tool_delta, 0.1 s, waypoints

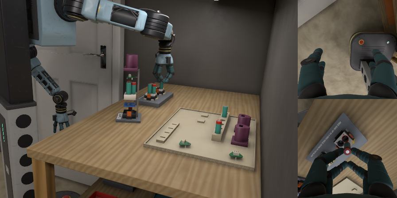R 85 266 1303, 2 100 0, 91 -2 40, 13, tips 19 -14 130, 19 15 131, -19 7 128, -19 -5 128. L -475 636 1429, 0 100 0, 64 0 -77, 112, tips 19 66 131, 19 -66 131, -19 -66 131, -19 66 131. Base. Camera 1224, 1 27 96, 100 -5 0

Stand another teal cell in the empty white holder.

R500500500500500500488t500507498i500487495m500494498r500506498 L500500500500500500500r500500500 B500500500
